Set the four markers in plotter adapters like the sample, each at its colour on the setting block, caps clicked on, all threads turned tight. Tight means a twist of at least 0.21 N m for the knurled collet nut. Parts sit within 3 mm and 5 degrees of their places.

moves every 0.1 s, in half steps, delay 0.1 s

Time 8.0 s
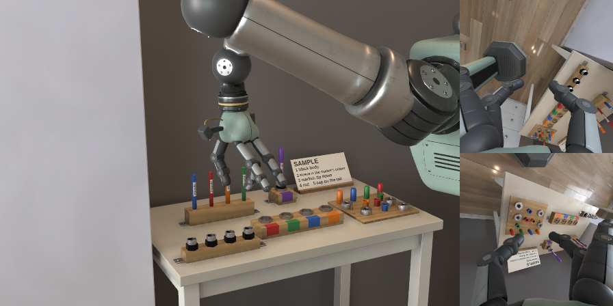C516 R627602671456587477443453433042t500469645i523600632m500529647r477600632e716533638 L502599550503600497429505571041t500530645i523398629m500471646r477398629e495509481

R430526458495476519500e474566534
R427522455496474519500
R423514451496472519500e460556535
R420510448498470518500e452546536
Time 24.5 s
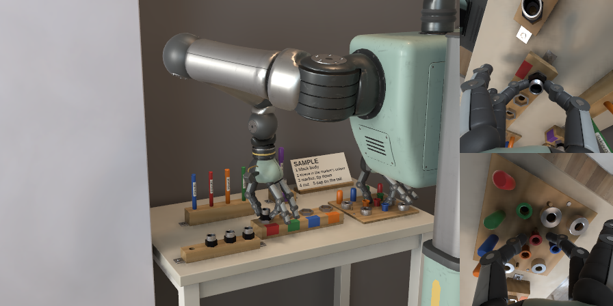C516 R603655676506600495581492442032t500474645i523603629m500524646r477603629e658541668 L520647634503600498418503557020t500520645i523422645m500482646r477422645e476540587

hold
hold
hold
hold
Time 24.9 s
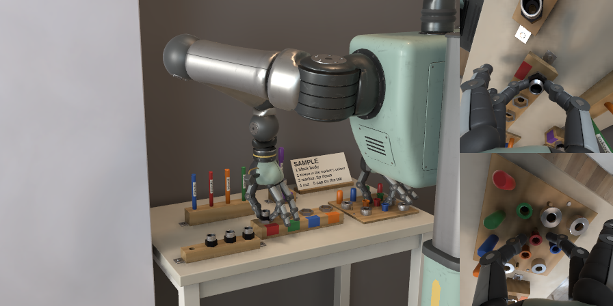C516 R603655676506600495581492442032t500475645i523603629m500524646r477603629e658541668 L520648634502600499418502557020t500520645i523422645m500482646r477422645e476540587

Rt500501500m500499500 L501500497500502500500t500492497m500512496
Rt500505500m500495500 Lt500497499m500504499
Lt500501500m500499500
Rt500505500m500495500
Rt500505500m500495500 Lt500501500m500499500
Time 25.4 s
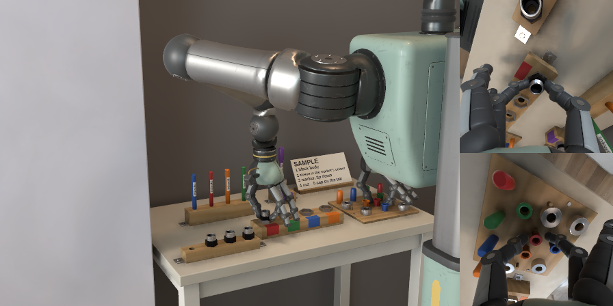C516 R603655676506600495581492442026t500477645i523603629m500521646r477603629e658541668 L520648634502600499418502558022t500521645i523422645m500481647r477422645e476540587

Rt500505500m500495500 Lm500499500
Rt500505500m500495500 Lt500503500m500497500
R499496498t500505500m500495500 L502496499t500507500i500492496m500494500r500492496
R499480498t500501500m500499500 L500486500t500508500i500486492m500494500r500486492
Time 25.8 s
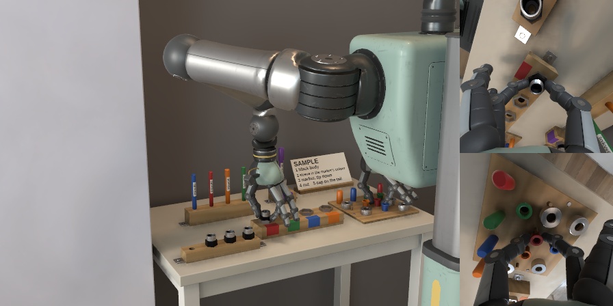C516 R603655676507600495581492442016t500482645i523603629m500516647r477603629e658541668 L520649634502600499418502558026t500523645i523422645m500479647r477422645e476540587

R497460497500502500500t500503498i500499501m500494497r500499501 L497474497t500505500i500485491r500485491
R477448485500506500500t500507497i500496504m500487495r500496504 L485460482t500501500i500487491r500487491
R453446473500512500500t500510496i500494505m500484493r500494505 L467452465497500499500i500488491r500488491
R430456463502514499500i500493506r500493506 L446462448i500491493r500491493
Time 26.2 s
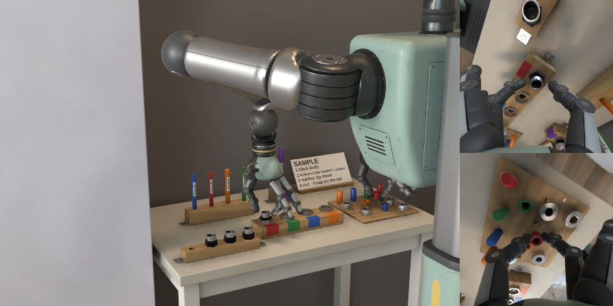C516 R601648675506600495580492441013t500483645i523602630m500514646r477602630e658538667 L519643633502600499418502558038t500529645i523407637m500474647r477407637e474537584

R419468456502514499500t500509497i500494505m500488495r500494505 L434478435499500496500i500494495r500494495
R414478454500516500500t500506498i500494505m500493498r500494505 L428490431e459494417
R414482456500516500500t500504498i500495504m500495498r500495504 L428498431497500499500
R416484455500516500500t500504499i500497502r500497502 L430502431497500499500i500499499r500499499
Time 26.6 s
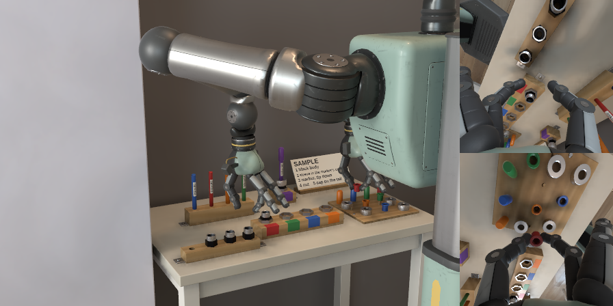C516 R583641667506600495573492432012t500484645i523594636m500513646r477594636e645536667 L505638620504600498418505558037t500529645i523399630m500473647r477399630e465534567

R414484454500514500500m500494498 L433504432497500499500
R415486453500514500500m500493498e420500482 L441504441497500499500
R415488453501516502500e417490474 L453504450
R414490454501516502500e415488469 L467502465
